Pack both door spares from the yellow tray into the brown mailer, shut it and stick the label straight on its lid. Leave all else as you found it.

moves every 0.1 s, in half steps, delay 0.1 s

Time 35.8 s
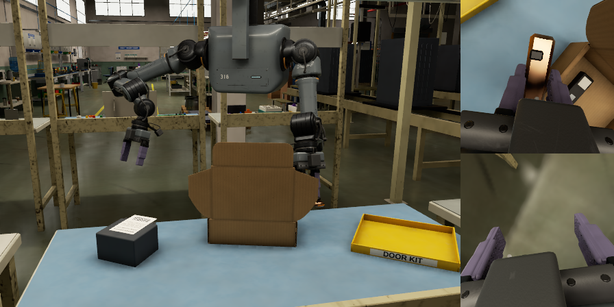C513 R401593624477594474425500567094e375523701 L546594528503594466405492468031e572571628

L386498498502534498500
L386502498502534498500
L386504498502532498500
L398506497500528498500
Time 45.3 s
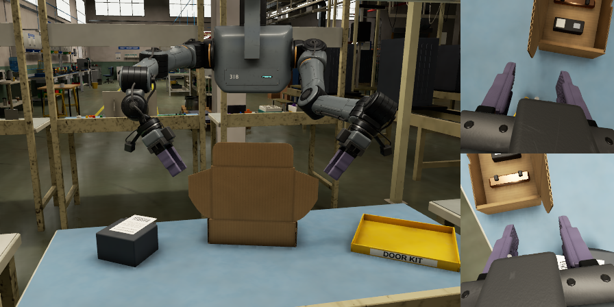C513 R463572518558580485491487401056e436499603 L564572509441581494509514599056e573530598

hold
hold
hold
R506508498 L496508498
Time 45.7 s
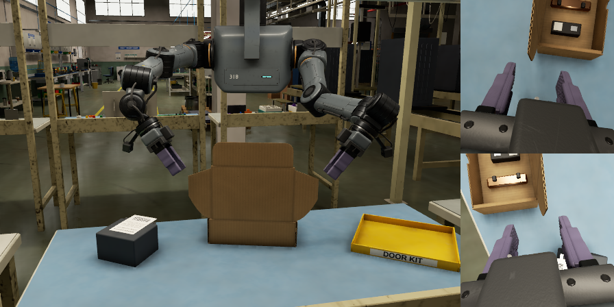C513 R462572518558580484492486401056e436499603 L564572509440580495509514599056e573530598

R512518497 L486518501
R522532497500502500500 L476532502
R530542496 L468542500500498500500
R532544494 L468544500
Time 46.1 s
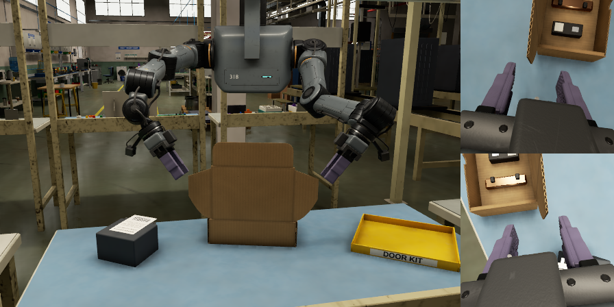C513 R467578517558580484492486401056e440503602 L559578509440580494509513599056e572532599

R528538492 L472538498
R520526495 L480528497
R512516495 L488516499
hold
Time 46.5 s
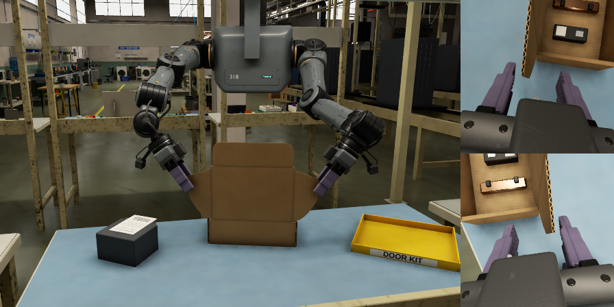C513 R471584516558580484491486401056e446507602 L554585509440580494508514599056e572533600

hold
hold
R500500500500500500493 L500500500500500500493
hold
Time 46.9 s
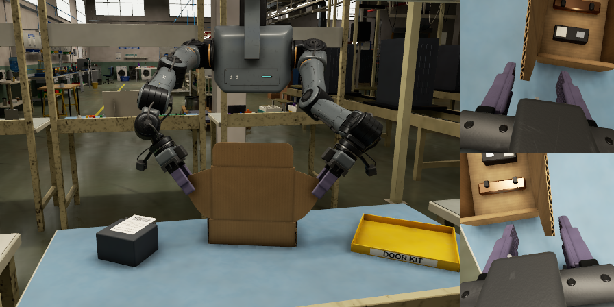C513 R471585516558580484491486401056e446507602 L554585509440580494508514599056e572533600

hold
R500500500500500500493
L500500500500500500493
R500500500500500500493
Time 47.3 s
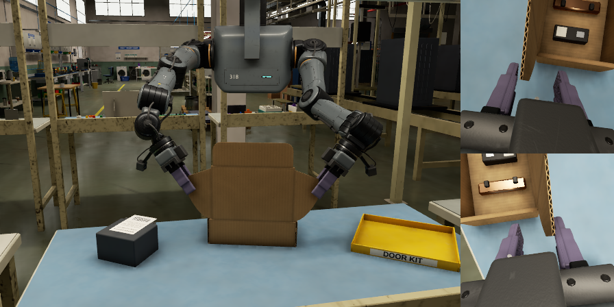C513 R471585516558580484491486401036e446507602 L554585509440580494508514599042e572533600

L500500500500500500493
R500500500500500500493
L500500500500500500493
R500500500500500500493
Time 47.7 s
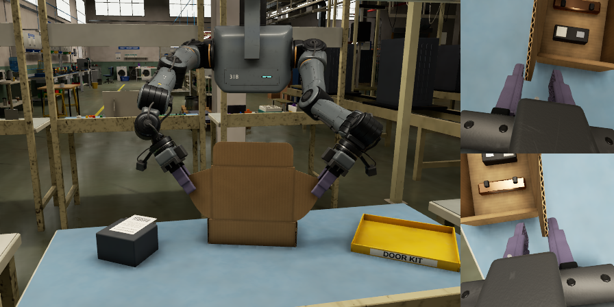C513 R471585516558580484491486401022e446507602 L554585509440580494508514599028e572533600

L500500500500500500493
R500500502500500500493
L500500500500500500493
R500500500500500500494
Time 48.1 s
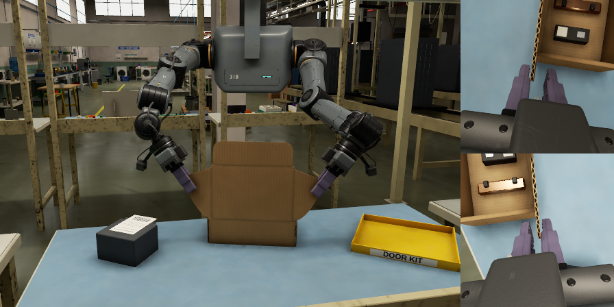C513 R471585516558580484491486401009e446507602 L554585509440580494508514599015e572533600

L500500500500500500494
R500500500500500500497
L500500500500500500497
hold
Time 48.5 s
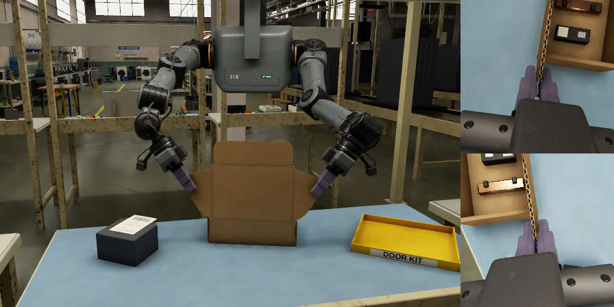C513 R472585516558580484491487401006e446507602 L554585509440580494508514599006e572533600

hold
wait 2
Le510498497
Le522494495
L500500500e528490492
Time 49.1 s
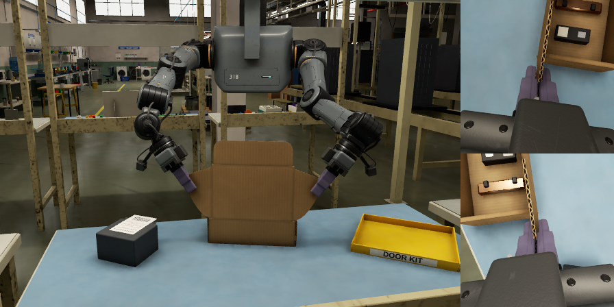C513 R471585516558580484491487401006e446507602 L554585509441580494508514599006e574533599

Le532486492
Le535484490
Le537480488
L500500500e539474487
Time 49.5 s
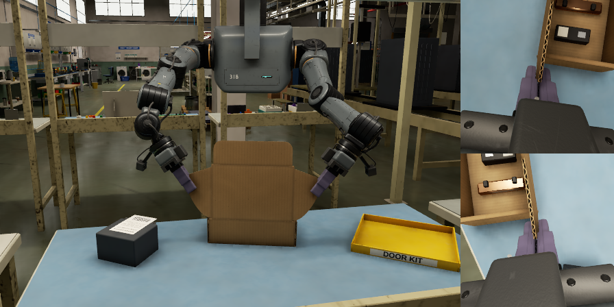C513 R471585516558580484491486401006e446507602 L554585508441580494508514599006e582529597

R502504502498504500500 L500500502498498500500e526486494
R502504504498508498500e466504508 L500500504498494502500
R505510512500512498500e431514519 L497502508498488504500
R505508514498516498500 L497504512496482504500
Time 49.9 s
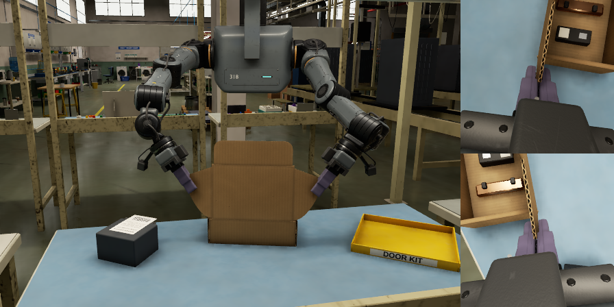C513 R472585516557580480485486402006e438508604 L554585509440579490503515599006e584530598

R505508518494522496500 L495506516496478504500
R505508520492530495500 L495508522496472506500
R507510522492534495500 L494510524494466506500
R510510523491536493500 L492510525495464508500
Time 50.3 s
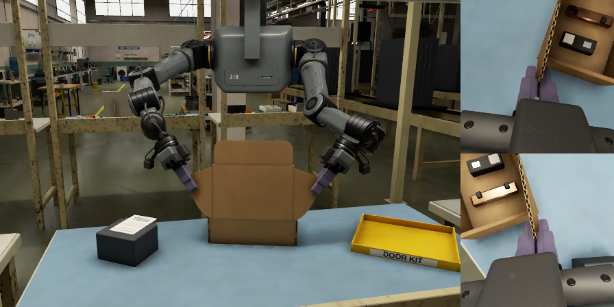C513 R472585520552576461462480410006e416519616 L555586513441576471477519595006e573544607

R512510523491538491500e454560561 L490510525495464508500
R513510521491538491500 L489510523493464509500
R515512519491536491500 L487510521493464511500
R515512519493536490500 L487510519495464510500e477554578
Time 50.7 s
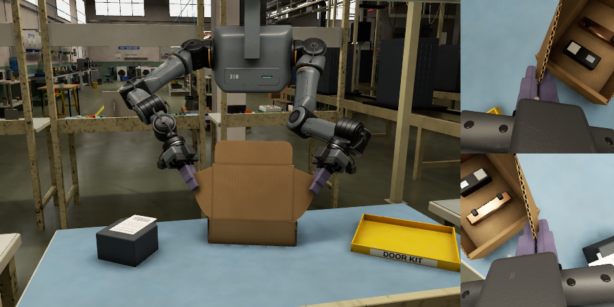C513 R474587525544569443437478426006e407530628 L553587518447569451450521584006e562556622

R517512517493536490500 L485510517497464510500e497556580
R517512515493536488500 L485510517497464510500e512554583
R519512515495536488500 L485510517495464510500e522548585
R519512515495538488500 L485510515495464510500e519540581
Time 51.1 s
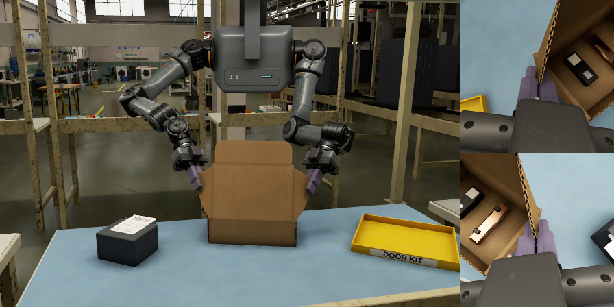C513 R477588528533564431419481444006e406537636 L551588522456564437430519569006e564567640

R519512513493536488500 L485508513497464512500e511530573
R519512511495536488500 L483508511497464512500e518526565
R521512509495536488500 L483508511497464512500e518520557
R523512509495536488500 L483508511497464512500
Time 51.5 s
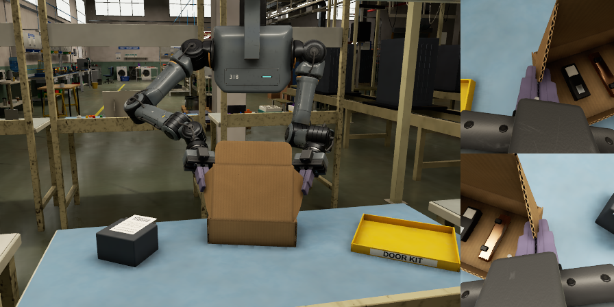C513 R481589530515558420404488473006e410544639 L547590525471558424411512543006e567573654

R521510509495536488500 L485506509497462512500
R520510507495536488500 L482506507497462512500
R520510505495536488500 L482506507497464512500e493500516
R522512505493534486500 L484506507495466512500e499500512
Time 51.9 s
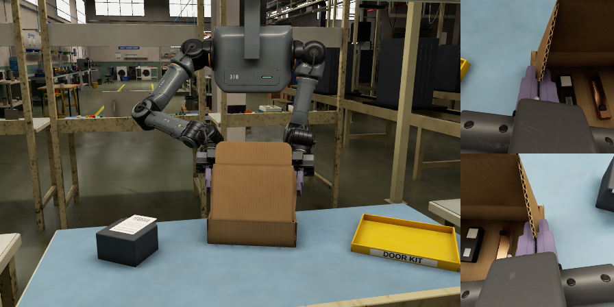C513 R484590531500554416400496498006e418550638 L543591526485554417402504520006e565573660

R520514505489530487500 L488510507491468513500e493500513
R517520509483524491500 L491514511485476511500e499504518
R511526511476516496500e536492468 L493520513479484509500e516506523
R507530512470508500500e534496474 L499524512470492506500e526508528
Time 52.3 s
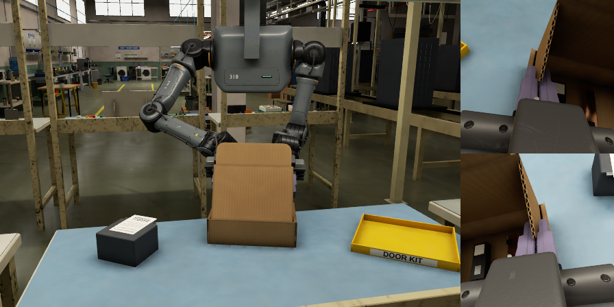C513 R487593533488543411401505516006e426549632 L541594528497543410400496502006e566574664

R503532512468500504500 L503524512466500502500
R499530510468494508500 L503524512468504498500
R499526508472494508500 L505520510474506496500
R500518506482496507500 L502514506482506497500
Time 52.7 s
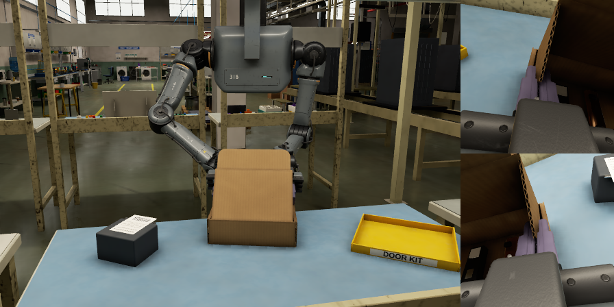C513 R487599535488519403401504513006e433552631 L542599530495519402400497505006e571576669

R502510504490496505500 L502508502488504499500
hold
R500504502
hold
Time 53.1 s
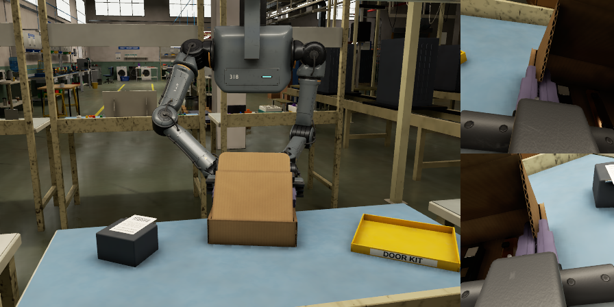C513 R487599535489516402401503511006e434553631 L542600530493515401400497506006e573576669

hold
L500500500500500500513
hold
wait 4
L500502504
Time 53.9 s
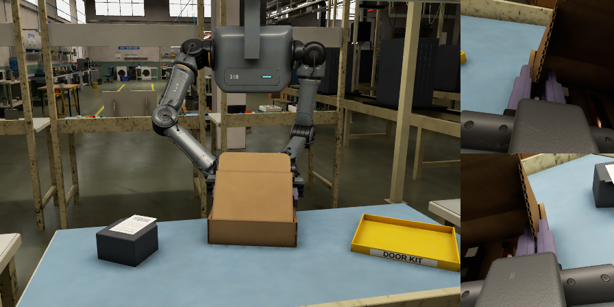C513 R487600535489516402401503511006e434553631 L542600530493515401400497506019e573576669

L501500510
L503496520500500500540
L507492538502500498540
L507484550503502492529
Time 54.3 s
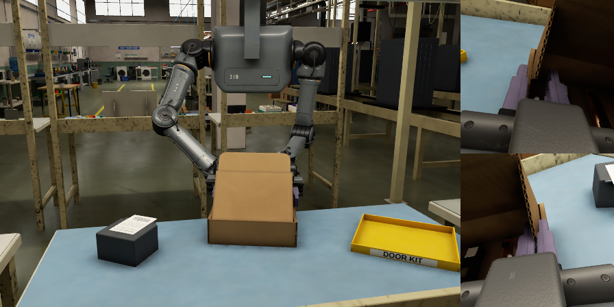C513 R487600535489516402401503511006e434553631 L542599535493516402400498506048e574576674

L514468553507504482500
L521452549512506471500
L524436536517512459500
L523424520521516449500
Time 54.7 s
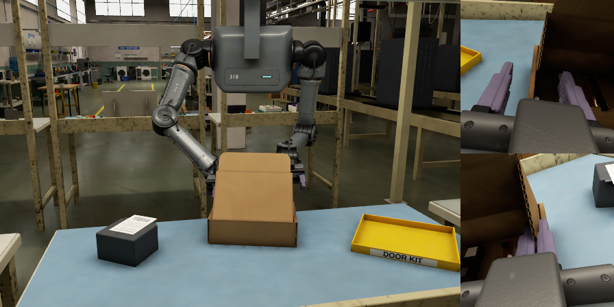C513 R487600535489516402401503511006e434553631 L546589546492527404403519513062e581576683

L516416505523518446500
L506412494523520446500
L493414482523524446500
R500500500498500500500 L482420477523526448500
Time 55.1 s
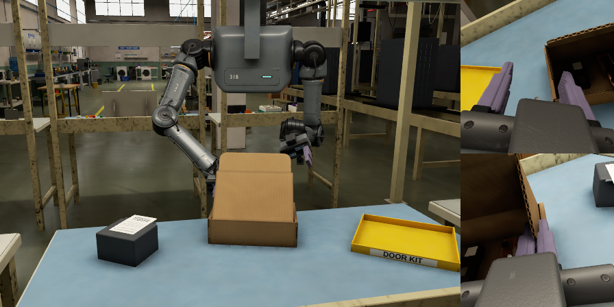C513 R487600535489516402401503511006e434553631 L548572546493544410418549531062e585576669

L471440480521526455500
R502500500500500500500 L463460482520524463500
L453470485518524465500
L439480486520528463500
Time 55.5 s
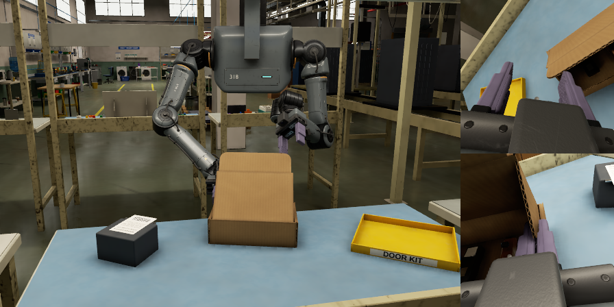C513 R487600535489515402401503511006e435553631 L539559542492561421450566556062e592567636

L433490486522528462500e522418378
R500502500 L425494487524532462500e475444421
L417496489524536462500e435466450
L417498491520534469500
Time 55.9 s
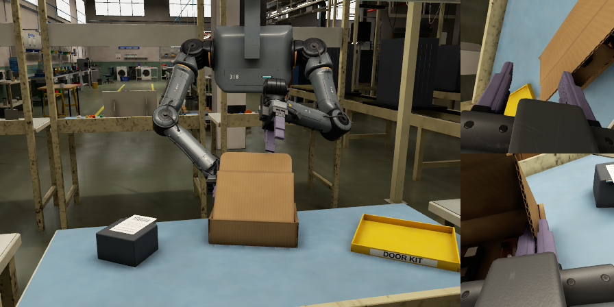C513 R487600535489515402401503511006e435553631 L523557539494575434486565575062e588553616

L435506492515530477500
L458518499509522485500
L476530506505512492500
L491538509506506496500
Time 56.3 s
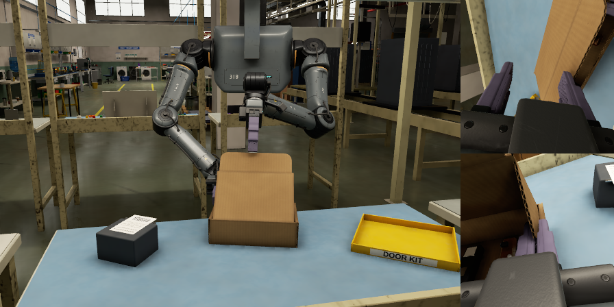C513 R487600535489515402401503511006e435553631 L512560538494581441506559580062e576554616

L499544512506502498500
L501548514508500499500
L503554512512500499500
L502556504514498499500
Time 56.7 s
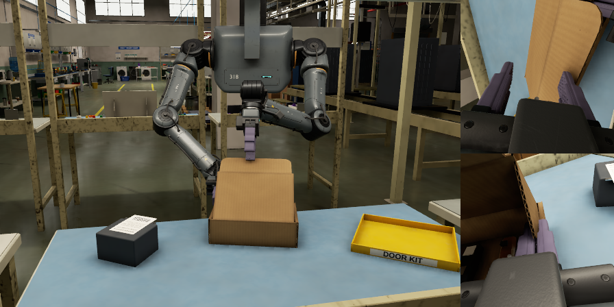C513 R487600535489516402401502511006e435554632 L512570541495585448509552585062e574557620

L502554496516498499500
L499552490520500499500
L499550484522500499500
L499546478522498499500
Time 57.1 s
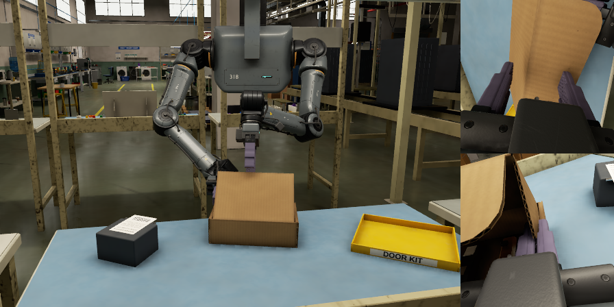C513 R487600535489515402401503511006e435554632 L512581539496592461510539592062e566558623

L498542474524498496500
L498536474524500496500
L498528476522500499500
L501518482516498499500
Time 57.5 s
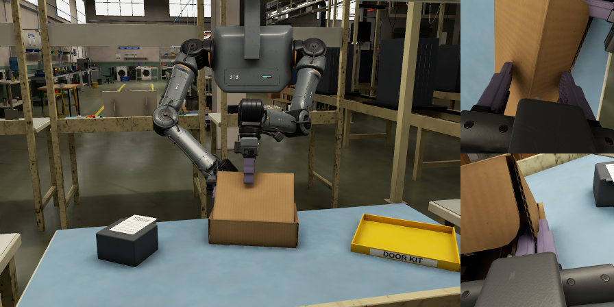C513 R487600535489516402401503511006e435553631 L511588534498598479510521597063e555552620

L501512490510498499500
hold
L502508498
L502508500500498500497
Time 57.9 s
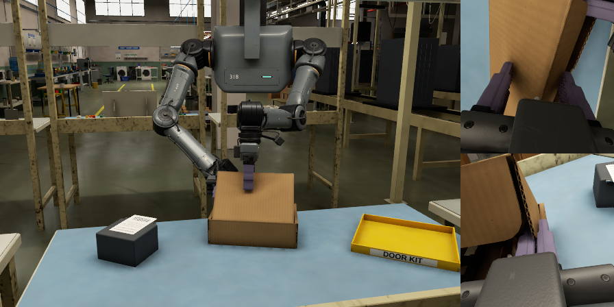C513 R487600535489515402401503511006e435553631 L511589533498599484510516598063e553549618

L502506500500498500496
L502506500500498500509
hold
hold
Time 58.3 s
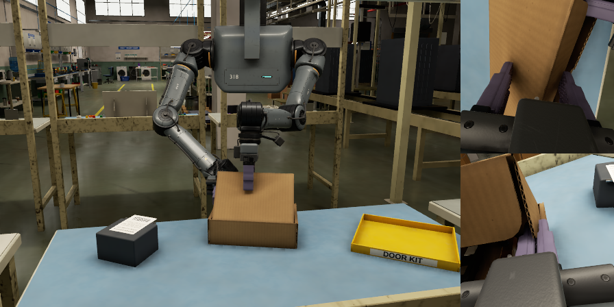C513 R487600535489515402401503511006e435553631 L511589533498599484510517598059e553549618

hold
hold
hold
R500500502500500500510
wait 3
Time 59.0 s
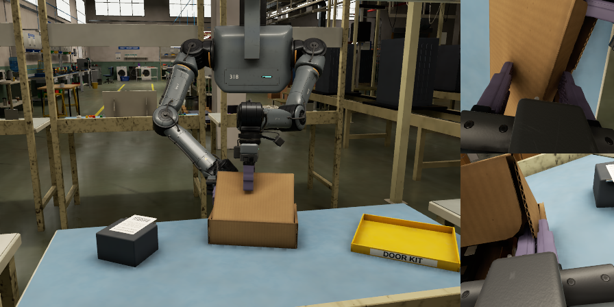C513 R487600535489515402401503511006e435553631 L511589533498599484510516598062e553549618

hold
hold
R500500504
R501500512
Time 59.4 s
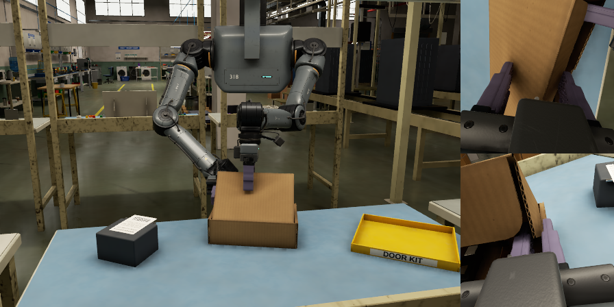C513 R487600535489515402401503511016e435553632 L511589533498599484510516598062e553549618

R502498526
R503494544e490500505
R506494558e489508515
R506492566e490524535 L502508502498500500500
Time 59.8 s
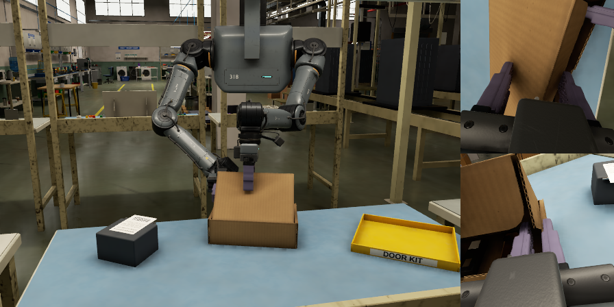C513 R488599543490516402401503511016e433554634 L511589533498599484510516598062e553549618

R506492564e493530547 L502512506496500500500
R505494550e497526542 L503520510492498501500
R502496530e498520532 L503524512488498501500
R501498514e499514522 L503530514488498501500
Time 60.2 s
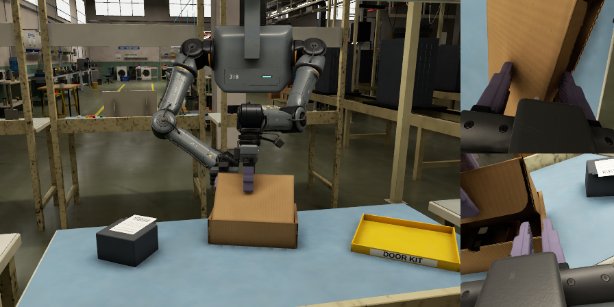C513 R489597556489516402401503511016e431560642 L511592535498597478510523597062e555553621

Re501508514 L503532512488498503500
L503532510490500503500
L503528510494500500500
L503522508502498500500
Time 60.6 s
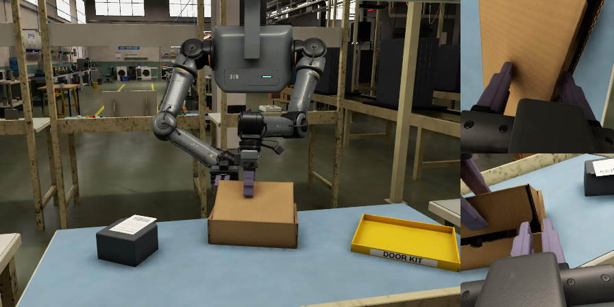C513 R489597556489516402401502511016e432561644 L511597537497595470510530595063e557558627

L503516508506498500500
R500500500 L502512506508498499500
L502510506508500499527
L502508506506500500500
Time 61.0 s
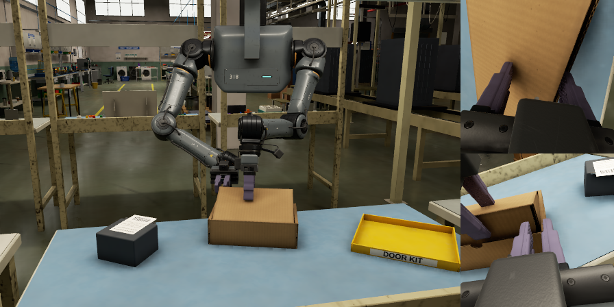C513 R489597556489515402401503511016e432561644 L511600538497596473510527596063e556558627

L503510510508498499500
L503512514510498499500
L503512514508498499500
L503510510506500500500
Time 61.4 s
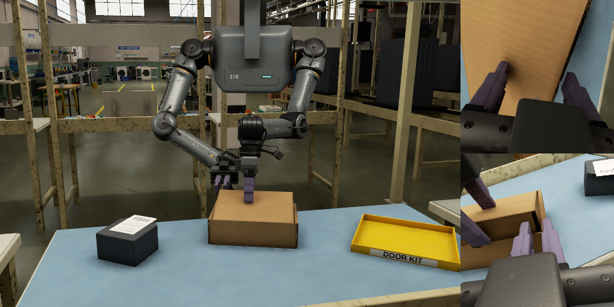C513 R489597556489515402401503511016e432561644 L512601540498598479510521597090e556558627

L502506506506500500500
hold
hold
hold
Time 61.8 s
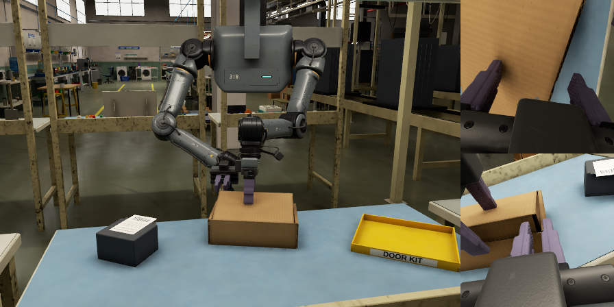C513 R489597556489515402401503511016e432561644 L512602541498598481510520598090e556558627

hold
R500500504
hold
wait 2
R492498501502500506517 L502508502
